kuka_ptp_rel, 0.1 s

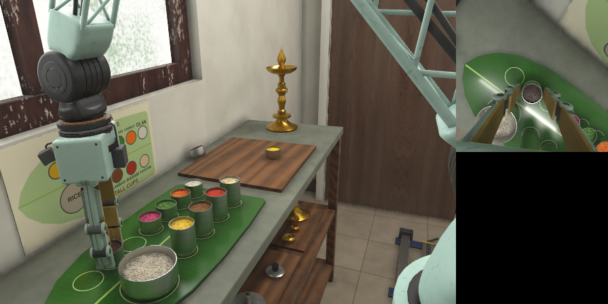R joints -2 33 122 0 24 -29, 659 20 44, 0 0 -100, 51 -86 0, 64. Torso joints 27. Base. Camera 147 457 456, 44 -83 -34, -89 -45 -5

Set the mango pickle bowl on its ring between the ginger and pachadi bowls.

PTP_REL {A1 0.00, A2 -0.66, A3 -0.07, A4 0.00, A5 0.68, A6 0.00}
